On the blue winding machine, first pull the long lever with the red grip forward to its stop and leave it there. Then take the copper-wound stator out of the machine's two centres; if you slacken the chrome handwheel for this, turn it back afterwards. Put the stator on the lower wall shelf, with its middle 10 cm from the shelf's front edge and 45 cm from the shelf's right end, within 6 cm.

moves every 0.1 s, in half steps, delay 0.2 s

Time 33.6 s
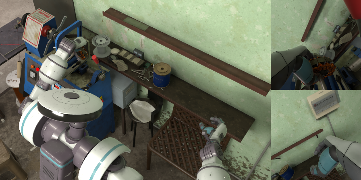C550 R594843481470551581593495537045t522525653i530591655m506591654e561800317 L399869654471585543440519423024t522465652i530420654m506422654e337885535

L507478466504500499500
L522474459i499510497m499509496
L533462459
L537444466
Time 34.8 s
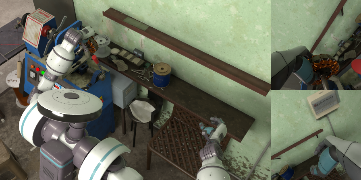C550 R594843481470551581593495537045t522525653i530591655m506591654e561800317 L424833645480587546440526424017t522461652i529424653m506423654e355874555

L601428486501504485500
L602442471501504485500
L605460455502504487500
L609472441502504487500
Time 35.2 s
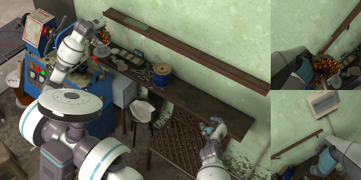C550 R594843481470551581593495537045t522525653i530591655m506591654e561800317 L443821644489588545441531426017t522461652i529424653m506423654e370868563

L611484430501504489500
L611488424501502489500
L611492422501502489500
L612492419501504489500
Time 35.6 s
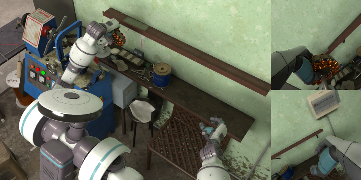C550 R594843481470551581593495537045t522525653i530591655m506591654e561800317 L466817632497589546442536427017t522461652i529424653m506423654e387868564

L613492421501504489500t500481494i501510497m501509495
L611494422501502489500
L609494424500502487500
L610496426500504487500
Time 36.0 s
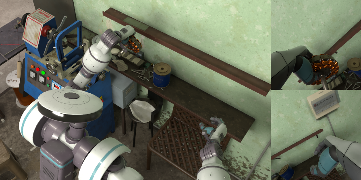C550 R594843481470551581593495537045t522525653i530591655m506591654e561800317 L494817614505589546444540428017t521461652i530424653m507423654e409871560

L608504431500504487500
L604516439502504487500
L599526449501504485500
L597536456501504485500e520516478
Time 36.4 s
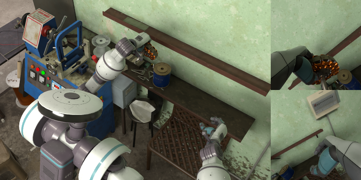C550 R594843481470551581593495537045t522525653i530591655m506591654e561800317 L514819602513588545445544429017t520461652i530424653m507423653e422873555

L593546464500504483500e505516484
L590554473500506481500e496518489
L588570480500506481500t504481494i499509497e491524486
L585578488501506478500e492534475
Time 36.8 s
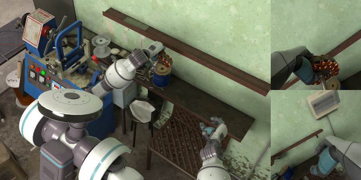C550 R594843481470551581593495537045t522525653i530591655m506591654e561800317 L536829594523586545448550430017t519461651i530425653m507423653e429876550

L581586496500506477500e481528481
L579594502500506477500e480526484
L577596508500506477500e489530474
L578602505500506477500e494524481
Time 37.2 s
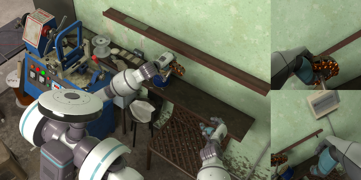C550 R595843481470551581593495537045t522525653i530591655m506591654e561800317 L558850593538582544454558432017t519461651i530425653m507423653e427883545

L574598506500506477500e499518484
L568594513501506478500t506480494e511522471
L562592515500504481500e522526461
L555588517500504483500e528522459
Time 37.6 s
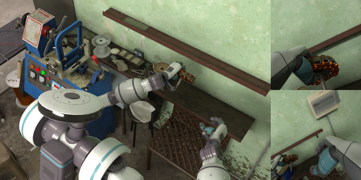C550 R595843481470551581593495537045t522525653i530591655m506591654e561800317 L575872595551576541460563434017t519461651i530425653m507423653e428887540

L548584522502504487500e530516464
L540578524501502489500e531510468
L530570526e531504474
L521558524e529500480
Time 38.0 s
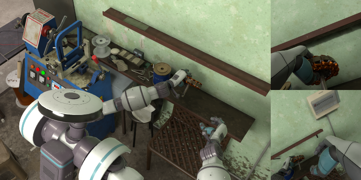C550 R595843481470551581593495537045t522525653i530591655m506591654e561800317 L587892599558571540463566435017t519461651i529425653m507423653e435890532

L513538519t507480494m499509496e521498487
L504520511e512500492
L498500507e505500496
L496492501
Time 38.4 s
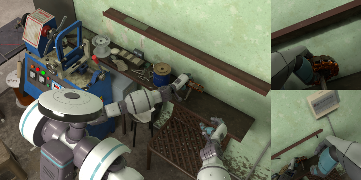C550 R595844481470551581593495537045t522525653i530591655m506591654e561800317 L591903603558571540464566434017t519461651i529425653m506424653e439890529

hold
Lt508480494
hold
hold
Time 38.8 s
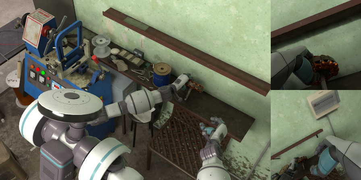C550 R595843481470551581593495537045t522525653i530591655m506591654e561800317 L591903604558571540464566434017t519462651i529425653m505424653e440890528

L496488499
hold
L495488498
L497490497501500497500t509479494
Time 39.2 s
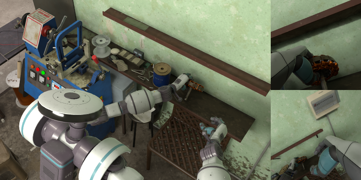C550 R595843481470551581593495537045t522525653i530591655m506591654e561800317 L591903604558571540464566434017t519462651i529425653m505424653e440890528

hold
hold
L497494497501496502500
L497496497504490507500
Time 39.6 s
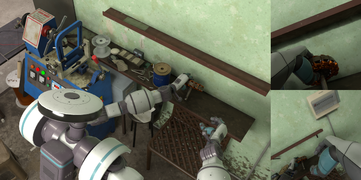C550 R595843481470551581593495537045t522525653i530591655m506591654e561800317 L591903604558570540464567435016t520462651i529425653m505424653e440890528

L498498494506486513500
L498498494508484516500
L498500494508484518500e528488495
L499502496508484516500
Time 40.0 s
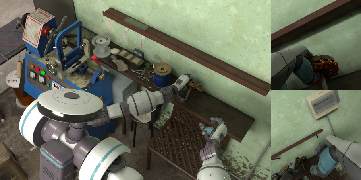C550 R595843481470551581593495537045t522525653i530591655m506591654e561800317 L590904604548574548464566434016t520462651i529425653m505424653e444889526

L499502496506490511500
L498502494502496506500
L497504497501498502500
L499502496
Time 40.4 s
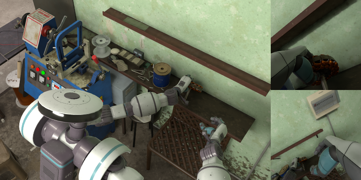C550 R595844481470551581593495537045t522525653i530591655m506591654e561800317 L590907604537576554463565433016t521462651i529425653m505424653e448887525

L497502497
L497500497
L499496496
hold
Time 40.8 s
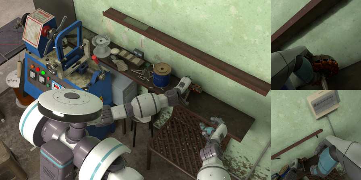C550 R595844481470551581593495537045t522525653i530591655m506591654e561800317 L590909604536576554463565433016t521462651i529425653m505424653e449888524

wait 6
L499496496
L499498496
hold
hold
hold
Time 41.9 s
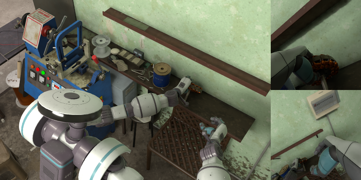C550 R594843481470551581593495537045t522525653i530591655m506591654e561800317 L590910604536576553463564433017t521461651i529424653m505424653e449887524

L497498497e496500508
L497502497e496496512
Le496498508
hold
L499500498
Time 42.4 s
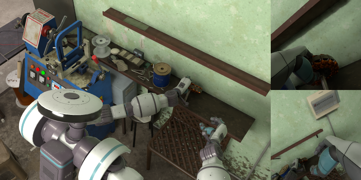C550 R594843481470551581593495537045t522525653i530591655m506591654e561800317 L590910604536577553463564433017t521460651i529423653m505423653e449886526

Lt508482494
L500506500504500499500t506486496i500509498m500507497
Lt502495499i500503499m500503499
Lt500501500i500499500m500499500
hold
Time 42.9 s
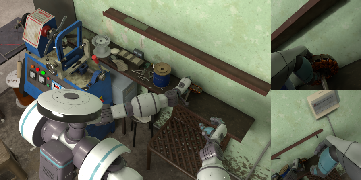C550 R594843481470551581593495537045t522525653i530591655m506591654e561800317 L590910604536577553462564433017t521460651i529422653m505422654e449886526

Lt500502501
Li500501500m500500499
Lt502504501i500498500m500497500
Lt502510501i500492500m500490500
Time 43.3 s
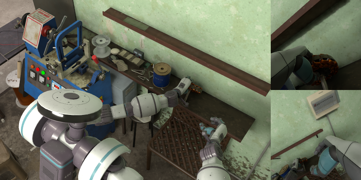C550 R594843481470551581593495537045t522525653i530591655m506591654e561800317 L590910604536576554463565433020t519461651i529420653m505421654e448887526

Lt503517501i500486500m500487500
Lt503522501i501483501m500484500
Lt504524500i501486501m500487500
Lt503524500i500489501m500489501
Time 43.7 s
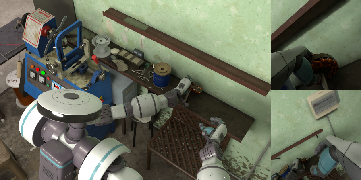C550 R594843481470551581593495537045t522525653i530591655m506591654e561800317 L590911604536576554463565434042t520473652i529409654m505410654e448887525

Lt503520499i500493500m501492500
Lt502513499
L500498500t499499500i500499500
L496488495t498490501m500499500
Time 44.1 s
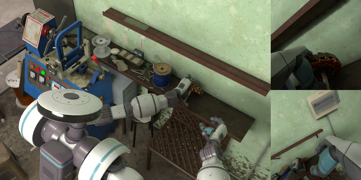C550 R594843481470551581593495537045t522525653i530591655m506591654e561800317 L590911604537576554463565434084t524500652i530395655m506396654e448887525

L489476487t498488501
L482460479t499491501
L478450472
L476444468t500498500e475514507
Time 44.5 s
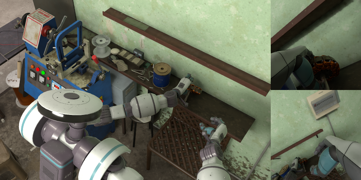C550 R594843481470551581593495537045t522525653i530591655m506591654e561800317 L588906601537576554463565434075t522491653i530395655m506395654e446889525

L476442466e475512507
L470442462e474514505
L465438455e475516500
L459436448e474516498
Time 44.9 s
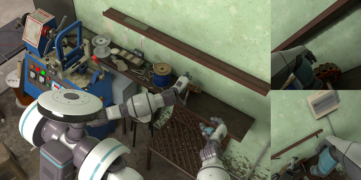C550 R594843481470551581593495537045t522525653i530591655m506591654e561800317 L582894594537576554463565434073t522489653i530395655m506395654e440892526

L456432445e476514498
L456436445e480514496
L461442448e484512497
L470456462e491506499
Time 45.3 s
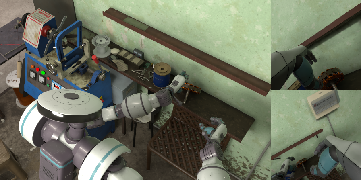C550 R594843481470551581593495537045t522525653i530591655m506591654e561800317 L573880582537575554463565434073t522489653i530395655m506395654e434896526

L481472477
L492488490
hold
hold
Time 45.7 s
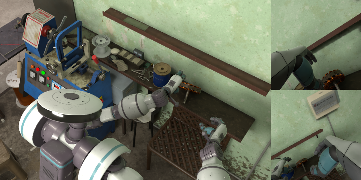C550 R594843481470551581593495537045t522525653i530591655m506591654e561800317 L569873577537576554463565434073t522489653i530395655m506395654e432897526

L500500500
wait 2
L501502502
hold
R500500500
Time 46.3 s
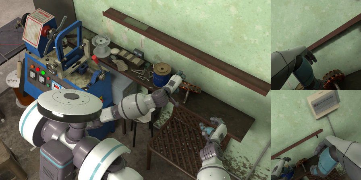C550 R594843481470551581593495537045t522525653i530591655m506591654e561800317 L569873576537576554463565434073t522489653i530395655m506395654e432897525

hold
L500500500
hold
Lt506498501i500495500m500499501
Lt536480500i501481498m500486502
Lt562450485i504455487m500457498
Lt562423463i506442473m500439488
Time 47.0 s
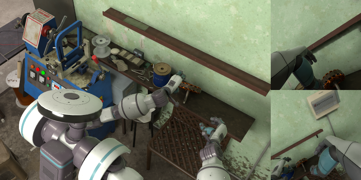C550 R594843481470551581593495537045t522525653i530591655m506591654e561800317 L569874577537576554463565434074t525488654i530392655m506394655e432897525

Lt527411445i506451469m500441477
Lt490427450i504472478m500459474
Lt480459471i502488488m500480483
Lt490488491i499501501m500494494
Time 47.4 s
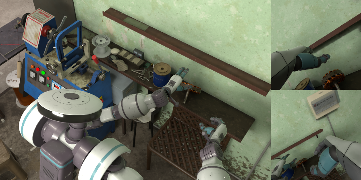C550 R594843481470551581593495537045t522525653i530591655m506591654e561800317 L569874577537576554463565434060t596415621i535335631m506333645e432897525

Lt496508508i492528523m500525518
Lt492526516i488567537m500583524
Lt477543515i490600528m501621486
Lt463553502i496584511m503600450
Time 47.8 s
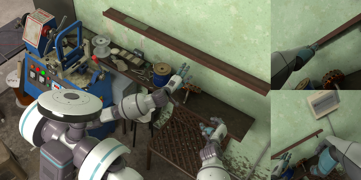C550 R594843481470551581593495537045t522525653i530591655m506591654e561800317 L569874577537576554463565434025t577380598i532339636m506329641e432897525

Lt465545493i501548498m500548447
L500500500t475528492i501514497m500509472
Lt487513495i500504499m501502490
Lt495502496i501505499m501501493
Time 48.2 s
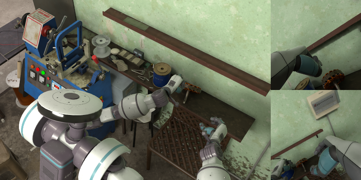C550 R594843481470551581593495537045t522525653i530591655m506591654e561800317 L569874577537576554463565434000t541438607i525433656m508445601e432897525

L491494503t498500498i501505499e494492515
L475480508499500503500t498500498e480480541
L449460518498500507500t498500498i500503499e467472558
L420440525498498511500e461482545
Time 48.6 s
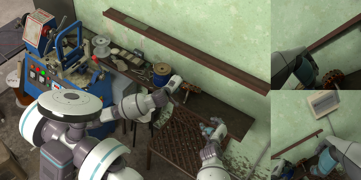C550 R594843481470551581593495537045t522525653i530591655m506591654e561800317 L567873577536576554463565434000t531445602i526437655m509445593e430895529

L401424532498498513500t500499499e457488536
L395420532498498513500e457482540
L393422534498498513500e454474550
L392426537497498516500e452470552
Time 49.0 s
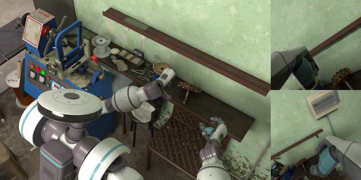C550 R594843481470551581593495537045t522525653i530591655m506591654e561800317 L553862582531578554460562433000t530446601i526440654m509446593e424892536

L391430540497498516500e450466551
L387434541497498516500e445464549
L385442541497498516500e438464547
L384446544497498516500e433464544
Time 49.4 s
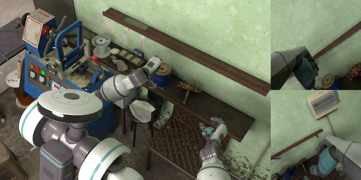C550 R594843481470551581593495537045t522525653i530591655m506591654e561800317 L530846589523581554454558432000t530446600i526440654m509446593e413887547

L382452545497498516500e427466540
L381458547497498516500e421466535
L379466548497498516500e416466531
L375470549497498516500
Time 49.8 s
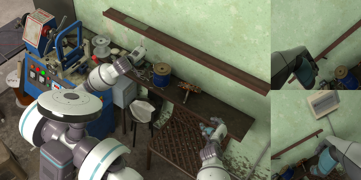C550 R594843481470551581593495537045t522525653i530591655m506591654e561800317 L502834599513584553449551431000t530446600i526440654m509446593e394878557

L375472549499498515500
L376472551499498515500
L378472550497498516500
L377474549497498516500
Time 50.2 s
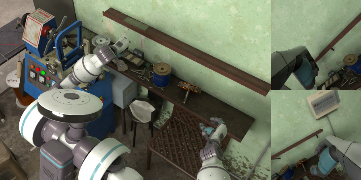C550 R594843481470551581593495537045t522525653i530591655m506591654e561800317 L478828608504585552445545430000t530446600i526440654m509446593e378873561

L376476547499498515500
L374478541502500512500
L375482530504502505500
L376486519508504499500e398508448
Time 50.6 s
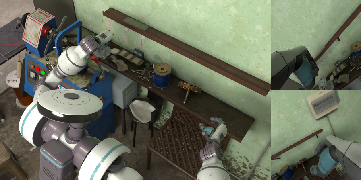C550 R594843481470551581593495537045t522525653i530591655m506591654e561800317 L451823618494586551441538429000t530446600i526440654m509446593e358865561

L381492511511506496500e426544432
L391498503513506494500e444558424
L400502498512506492500e452560421
L400506492515508488500e463570409
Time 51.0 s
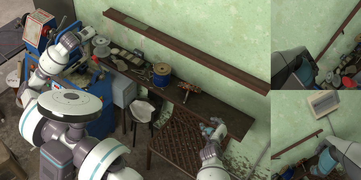C550 R594843481470551581593495537045t522525653i530591655m506591654e561800317 L425819623496583556438542434000t530446600i526440654m509446593e337867551

L393510484518510483500e479588395
L383512479520512478500e495598379
L374518471525516474500e510604363
L368522465528518469500e523598357
